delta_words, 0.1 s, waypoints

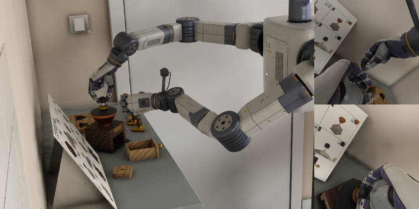R -237 559 1799, 1 100 -1, -99 0 -13, 16, tips 14 31 124, 24 62 125, 6 61 125, -10 41 57, -21 40 52. L -147 565 1816, -45 18 88, 89 0 46, 12, tips 15 -33 125, 21 -60 126, 4 -60 125, -12 -61 122, -27 -63 109. Camera 747, -2 31 95, 100 6 0

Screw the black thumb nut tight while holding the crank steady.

R left 1 up 1 near 1 cw 37 close 14t503516495i498491497m500493497r500500500l500501499 L near 1 open 1t501500500i500499500m500500499r500500500l500500500
